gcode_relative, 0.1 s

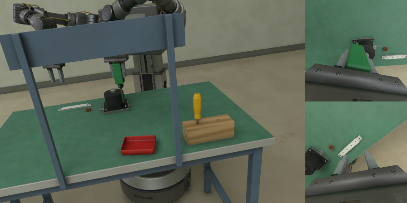R 424 -321 173, 0 0 -100, 0 -100 0, 48. L 407 40 199, 0 -1 -100, 18 -98 1, 42. Base. Camera 1487 616 575, -85 -33 -41, -31 94 -10

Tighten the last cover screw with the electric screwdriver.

T2 G91 G1 X-1.7 Y-0.4 Z-5.1 A0.0 B0.0 C0.0 S30.1
